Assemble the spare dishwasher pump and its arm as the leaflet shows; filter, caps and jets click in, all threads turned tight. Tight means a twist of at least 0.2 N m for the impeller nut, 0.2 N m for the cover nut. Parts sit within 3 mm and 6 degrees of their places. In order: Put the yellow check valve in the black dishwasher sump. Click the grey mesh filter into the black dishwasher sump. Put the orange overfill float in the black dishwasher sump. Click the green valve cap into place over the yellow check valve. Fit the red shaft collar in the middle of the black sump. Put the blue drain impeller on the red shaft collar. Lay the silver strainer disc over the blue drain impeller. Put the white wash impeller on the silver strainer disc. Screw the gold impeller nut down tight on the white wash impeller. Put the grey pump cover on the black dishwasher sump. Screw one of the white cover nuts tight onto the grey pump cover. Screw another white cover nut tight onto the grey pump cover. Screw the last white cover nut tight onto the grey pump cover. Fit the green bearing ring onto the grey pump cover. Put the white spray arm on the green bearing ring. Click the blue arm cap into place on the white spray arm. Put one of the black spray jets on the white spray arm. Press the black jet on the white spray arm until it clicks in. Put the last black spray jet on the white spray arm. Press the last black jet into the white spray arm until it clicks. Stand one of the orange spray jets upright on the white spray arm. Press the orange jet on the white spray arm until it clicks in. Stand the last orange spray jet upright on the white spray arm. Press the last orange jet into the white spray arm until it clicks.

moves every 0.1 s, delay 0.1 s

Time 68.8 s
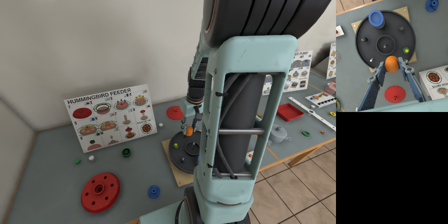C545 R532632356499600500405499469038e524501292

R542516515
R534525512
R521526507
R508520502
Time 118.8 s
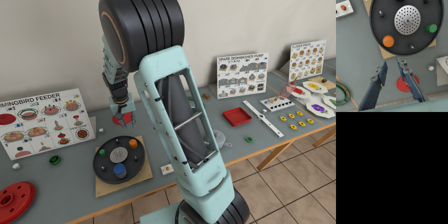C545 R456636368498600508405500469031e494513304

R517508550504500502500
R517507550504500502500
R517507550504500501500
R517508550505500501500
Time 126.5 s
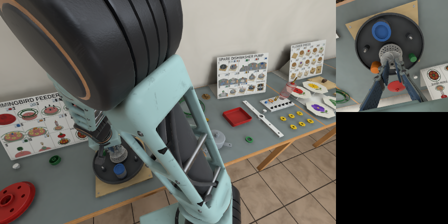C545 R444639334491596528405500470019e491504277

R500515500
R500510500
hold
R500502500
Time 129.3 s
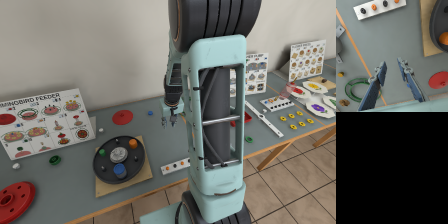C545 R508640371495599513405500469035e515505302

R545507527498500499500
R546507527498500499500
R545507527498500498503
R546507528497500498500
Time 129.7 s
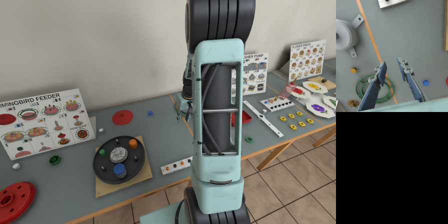C545 R529644382496600509405499469035e522511313

R545507527497500499500
R547507527498500499500
R545508527498500499500
R544510527498500498500
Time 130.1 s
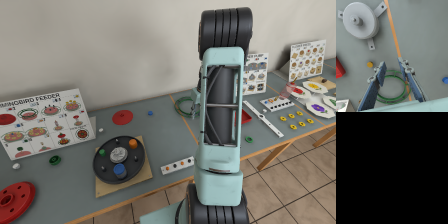C545 R549647394498600504405499469038e530520325

R542516525498500498500
R537522522498500499503
R528524517
R515522509
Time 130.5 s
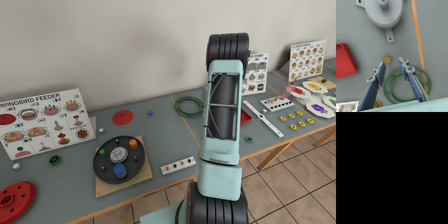C545 R567654404499600499405499469041e539534335

R505515503
R501507501501501499500
hold
hold
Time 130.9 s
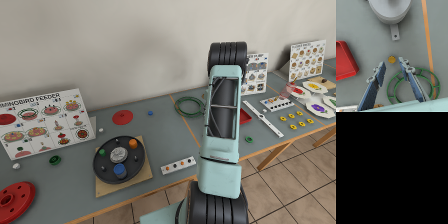C545 R569660405500600500405500469041e542540339

hold
hold
R500506500500497500500
R500513499500495500500
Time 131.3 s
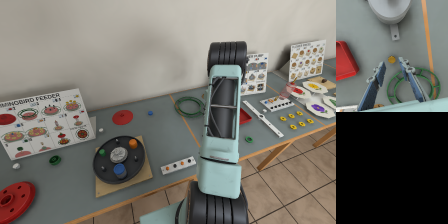C545 R569660405500600500405500469041e542540339

R500517499500496500500
R500518500
R500516500
R500513500
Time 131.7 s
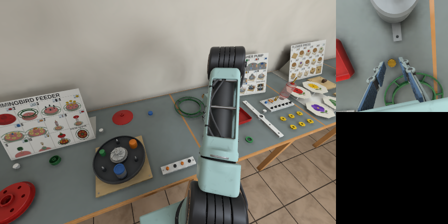C545 R569667405500600500407500464041e543543341

R500507500
R500502500500500500460
hold
hold
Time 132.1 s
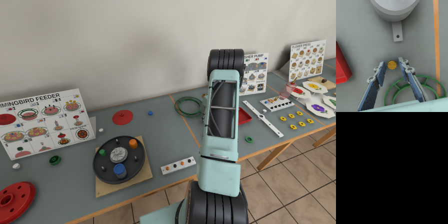C545 R569670405500600500407500464035e543546342

hold
hold
hold
R499498500
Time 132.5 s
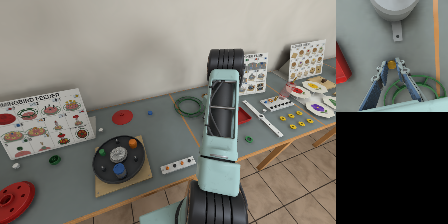C545 R569670405500600500407500464024e543546342

R499491500500499500500
R497482498500498500500
R488471493500494500500
R478466488500489500500
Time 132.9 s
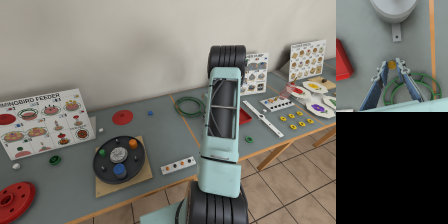C545 R568665404500600500407500462024e543543340

R469467482500483500500
R463474478499480500500e481469479
R459480476499478500500
R457485476499477500500
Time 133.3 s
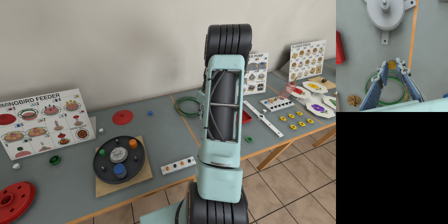C545 R554652397500600501421501439024e536528332

R458489476499478500500
R459490476499478501500
R459490476499478501500
R459491476499478500500
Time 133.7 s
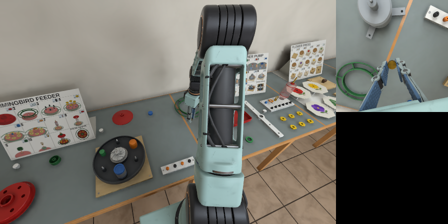C545 R535647386500600501446501416024e529518323

R458491476499478500500
R458491476499478501500
R459491476499478501500
R458491476500478500500
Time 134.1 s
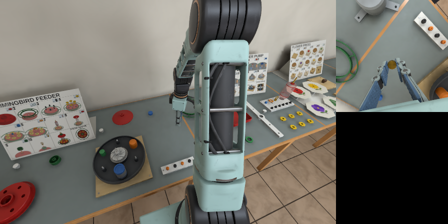C545 R517643376500600500477500403024e524512315

R459490476500478500500
R459490476499478501500
R459491476499478501500
R458491476499478500500
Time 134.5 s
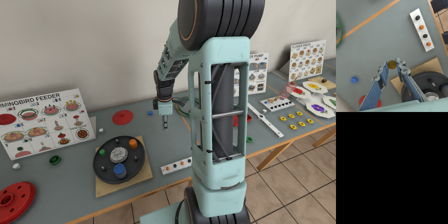C545 R498638366500600500510500401024e519508307

R459491476500479500500
R459491476500478501500
R459491476499478501500
R458491476499478500500
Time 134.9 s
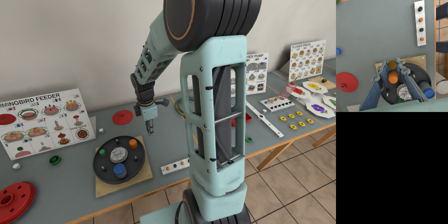C545 R480634356500600500543500410024e515505302

R458491477500478500500
R459491477500478501500
R459493476499478501500
R459496476499478500500
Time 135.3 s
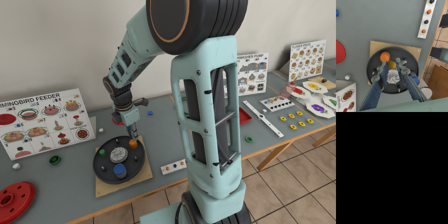C545 R461631346500600500570500429024e511505299

R461503478500480501500
R465510479500482501500
R476516486500487501500
R488517494500494501500
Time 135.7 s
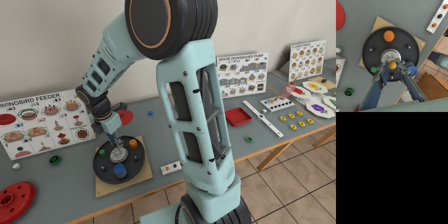C545 R445633337500600500588500452024e504507301

R497510498
R500503499500500500500
hold
hold
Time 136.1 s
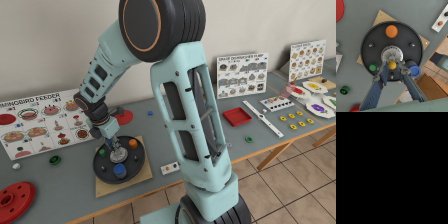C545 R443637336500600500589500455024e501509304

R502503502
R502506503
R502508502
R501507501
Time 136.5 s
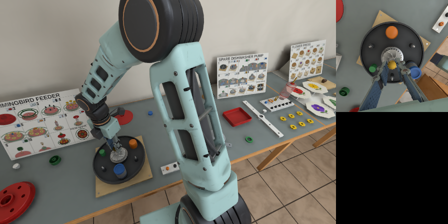C545 R444639336500600500589500455024e501510305

R500507500
R500507500
R500505500
hold
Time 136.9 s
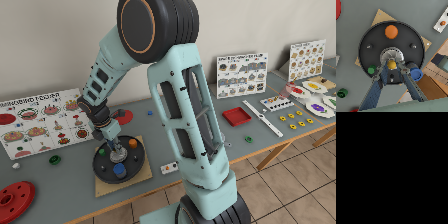C545 R444641336500600500589500455024e500511306

hold
R500503501500522500500
R500503501500545500500
R500503501500553500500
R500503501501555500500
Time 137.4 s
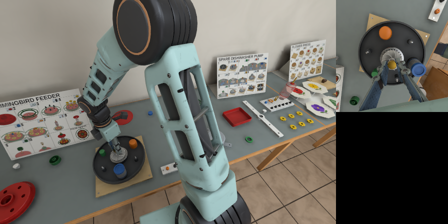C545 R443641336500600500571500429024e498511305

R500503501501554499500
R500503501500555499500
R500503502501554499500
R500503502501554499500
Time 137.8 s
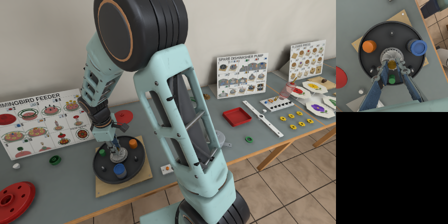C545 R444641336500600500496500400024e494510300

R500503502501555500500e487501487
R500503502501555500500
R500503503501554499500
R500503503501554499500
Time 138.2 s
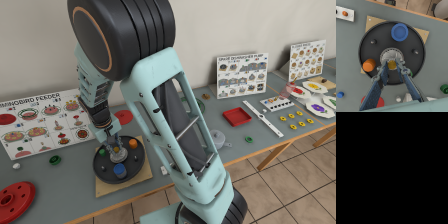C545 R443641336500600500424500435024e489509294

R501502503501554499500
R501502503501554499500
R501502503501554499500
R501502503501554499500
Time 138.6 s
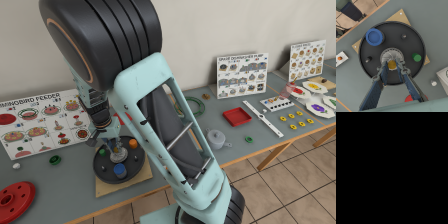C545 R443641336500600500400500510024e486510290

R501502503501555499500
R502502503501554499500
R502502503501555499500
R502502503501554498500
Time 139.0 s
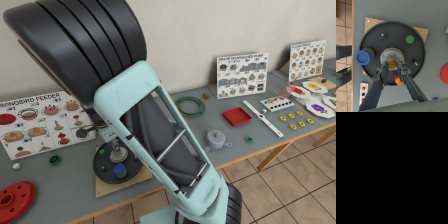C545 R443641336499600500438500579024e482511285

R502502503500555498500
R502502503500555499500
R502502503501555499500
R502502503501548499511
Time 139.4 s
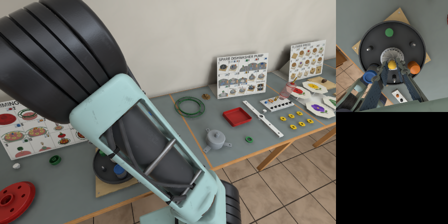C545 R443641336500600500514501599024e477512281

R502502502501510499500
R502502502500470499500
R500500501500451500500
R500500500500448500500
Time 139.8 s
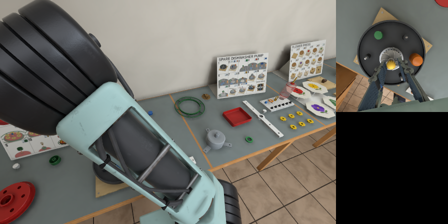C545 R444642336500600500531500595035e475513279

R500500499500449500500
R500500500499449500500
R500500500499449500500
R500500500499448501500
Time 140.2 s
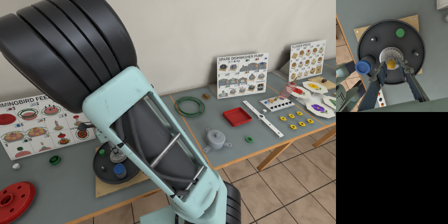C545 R444642336501600500454500589035e480511284

R500500499500447501500
R500500500500448500500e507498507
R500500500499449500500
R499500500499448500500
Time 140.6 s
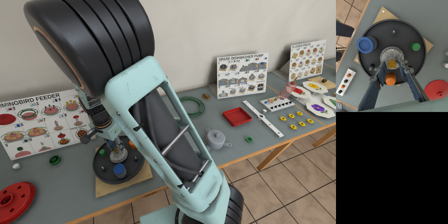C545 R444642336500600501405500530035e484510289

R500500500500448500500
R500499500500448500500
R500500500499448500500
R500500500499448501500
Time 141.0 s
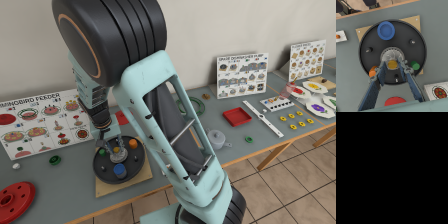C545 R444642336500600501412501453035e488510293

R500500500499447501500
R500500500500449500500
R500500500500449500500
R500500500499448500500
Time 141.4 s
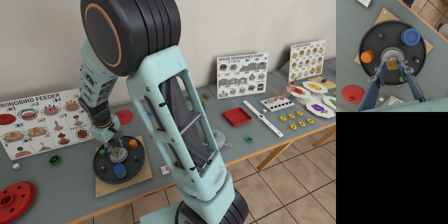C545 R444642336500600500472500404035e492510298

R500500500499447500500
R500500500500447501500
R500500500500448501500
R500500500500448500500
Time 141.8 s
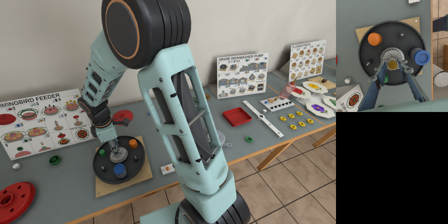C545 R444642336500600500549500413035e497510303

R499501500500448500500e507503509
R500501500499449500500
R501500499499449500500
R500499500500452501500
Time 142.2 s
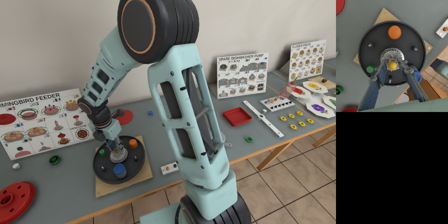C545 R444642336500600500596500473035e500512307

R500500500500470501500
R500500500500489500500
hold
R499500500500500500465
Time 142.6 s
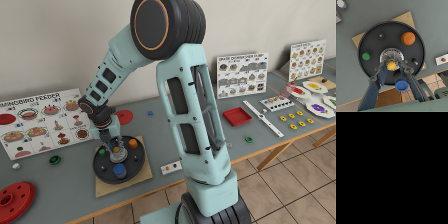C545 R444641336500600500598500519035e503513310

R500500500
hold
hold
hold
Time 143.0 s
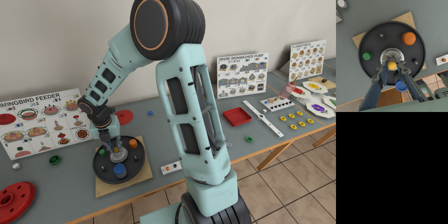C545 R444641336500600500598500520024e503513310

hold
hold
hold
R501500500500522500500
R501500500500544500500
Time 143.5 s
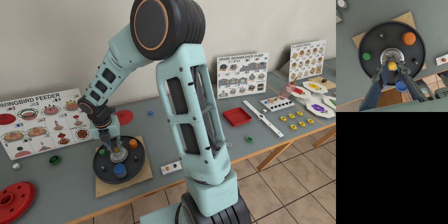C545 R444641336500600500599500516024e503513310

R501500500500552499500
R500500500500553499500
R500500500500552499500
R500500500500552499500
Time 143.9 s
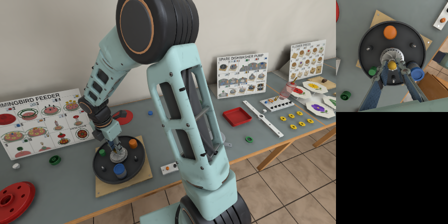C545 R444641336500600500581500441024e499511306

R500500500500552499500
R499500500500552499500
R499500501500553499500
R499500501500553499500
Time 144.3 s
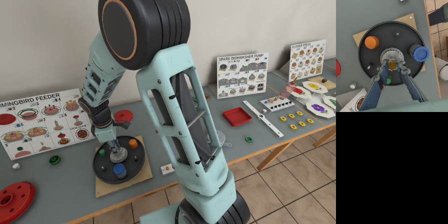C545 R444641336500600500515500401024e495510301

R499500502500551499500
R499500502501552500500
R499500502501553500500
R499500503501552500500
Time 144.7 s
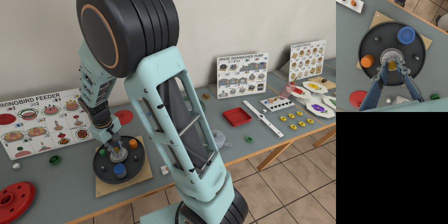C545 R444641336500600500440500420024e491510297

R500500503501552499500
R500500504501552499500
R500500504501553499500e488501487
R501500504502552499500
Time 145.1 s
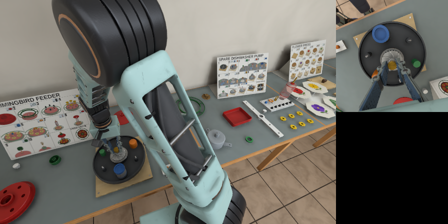C545 R444641336500600499401500487024e488510293

R501500504502551499500
R501500504501552499500
R502500504501552499500
R502500504501552498500
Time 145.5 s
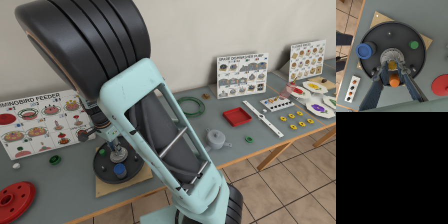C545 R443642336499600499421500561024e483510287

R502500504501552498500
R503499504501552499500
R503499503501552499500
R503499503501552499500
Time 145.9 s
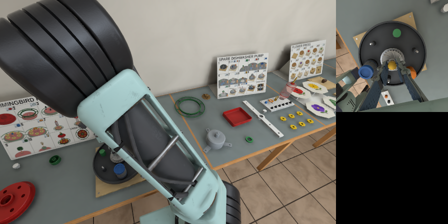C545 R443642336499600499487500599024e479512283

R503499503501552499500
R503499502501545499510
R503499502501508499500
R502499502500469499500
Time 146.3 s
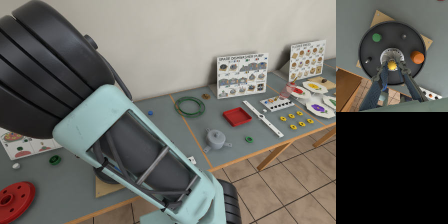C545 R444642336499600500552500586029e474514278

R500500500500450499500
R500501499500447499500
R501501499499448500500
R500500501499449500500
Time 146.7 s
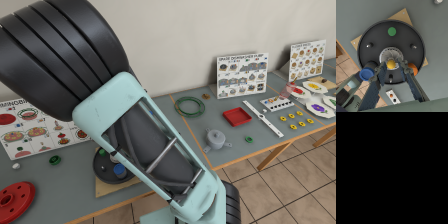C545 R444642336501600500481500598034e478512282

R500500500500449500500
R500500499500448501500
R500500500499448500500
R500500501499448500500
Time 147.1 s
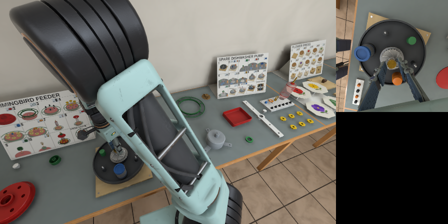C545 R444642336500600501418500557034e482510287

R500500500499447500500
R501500499500449500500
R500500500500449501500e507499507
R499500500499448500500
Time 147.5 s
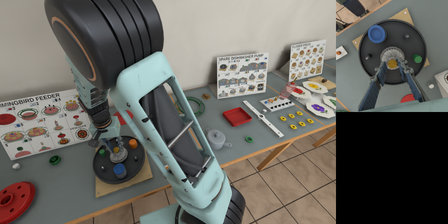C545 R444642336500600501402500481034e486510291

R500500500499447500500
R500500500499448500500
R500499500499449500500
R500500500500448501500
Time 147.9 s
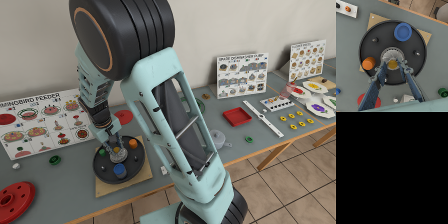C545 R444641336500600500445500417034e490510295

R500500500500448501500
R500500500500447500500
R500500500499448500500
R500500500499448500500
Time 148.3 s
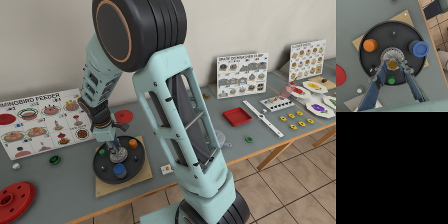C545 R444642336500600500520500402034e494510300

R500500500500448501500
R500500499500448501500
R500500500500448500500
R500500500500448500500
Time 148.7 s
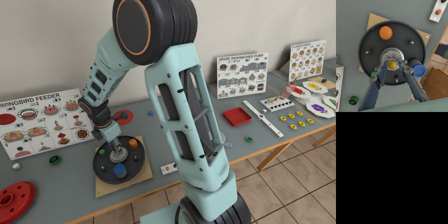C545 R444641336500600500584500446034e499511305

R500500500499448500500
R500500500499451500500
R500500500500470501500
R500500500500490500500
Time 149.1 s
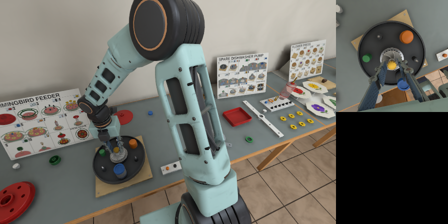C545 R444641336500600500599500516034e503513310

hold
R500501500500501500466
R500501500
hold
